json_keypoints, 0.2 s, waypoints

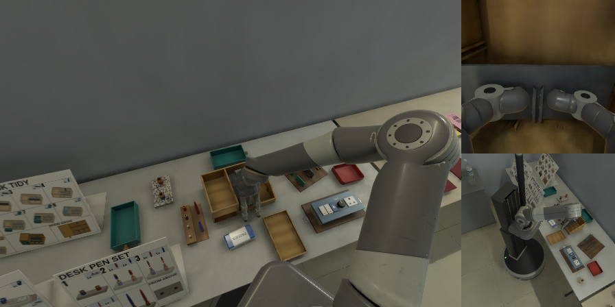R 360 420 45, 9 24 -97, -53 -81 -25, 18, tips 0 -22 157, 30 125 157, 0 19 160, -30 125 157. Base. Head 38 53. Camera -1 202 877, 47 37 -80, 61 -79 0
{"arm": {"points": [349.0, 391.5, 161.1, 369.8, 435.6, 49.9, 349.8, 405.2, 40.4], "thumb": [0.0, -21.8, 157.4], "index": [30.3, 124.7, 157.0], "middle": [0.0, 19.1, 159.8], "ring": [-30.3, 124.9, 156.7]}, "base": [0.0, 0.0, 0.000], "head": [0.662, 0.926]}

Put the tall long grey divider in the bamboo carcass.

{"arm": {"points": [348.7, 391.8, 161.3, 369.2, 435.2, 49.9, 350.2, 406.4, 40.9], "thumb": [0.0, -19.3, 157.4], "index": [30.3, 125.1, 156.4], "middle": [0.0, 16.7, 159.9]}, "base": [0.1, 0.0, 0.000], "head": [0.664, 0.926]}
